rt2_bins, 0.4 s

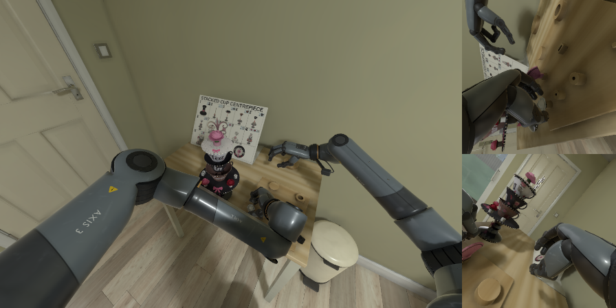R 607 -256 866, 29 49 -82, 42 71 57, 31, tips 17 23 123, 26 70 124, 6 70 125, -13 40 66. L 455 -129 782, 28 50 -82, -90 44 -4, 36, tips 16 -21 123, 26 -73 125, 6 -73 125, -13 -40 67. Base. Head -6 39. Camera 136 -10 1302, 78 -9 -62, -11 -99 0

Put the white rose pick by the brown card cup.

0 128 128 128 128 128 128 172 128 128 128 128 128 128 128 128 128 128 128 128 129 129 126 128 128 128 169 128 126 127 128 131 128 128 130 128 128 128 128 128 128 128 128 128
